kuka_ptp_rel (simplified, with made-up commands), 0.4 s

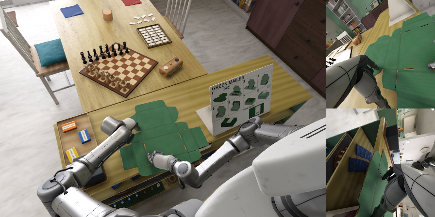R joints 33 22 -101 94 -32 -69 50, 450 22 761, 60 -30 -74, 49 87 4, 72, tips 9 -11 133, 15 108 135, 6 47 81, -11 43 72. L joints 41 37 -71 85 54 -37 0, 616 113 769, -3 5 -100, -53 84 6, 75, tips 9 10 133, 16 -115 133, 6 -47 80, -11 -43 71. Torso joints 844. Base. Camera 90 241 1779, 50 -29 -82, -43 -90 6

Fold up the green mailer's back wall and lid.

R: PTP_REL {A1 -0.75, A2 -0.06, A3 -1.92, A4 1.79, A5 -1.70, A6 1.14, A7 -1.61}
R: GRIP(68.5)
R: SET_index({index_x -0.2, index_y -1.2, index_z 0.6})
L: PTP_REL {A1 -5.96, A2 4.19, A3 2.50, A4 7.92, A5 -9.13, A6 -1.96, A7 7.97}
L: GRIP(73.6)
L: SET_index({index_x 0.0, index_y 1.4, index_z -0.2})
